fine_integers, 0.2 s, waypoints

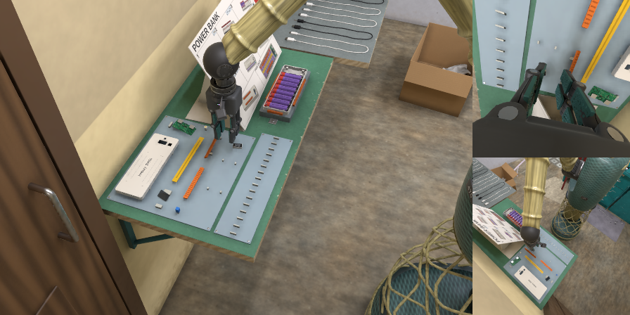R 782 -202 70, -1 0 -100, 96 -28 -1, 30. Camera 650 665 926, 8 -67 -74, -100 -9 -3
78186,-20229,6985,-25134,-18805,150,2985

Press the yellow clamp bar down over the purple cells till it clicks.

82752,-17807,6953,-25228,-18705,-42,2985
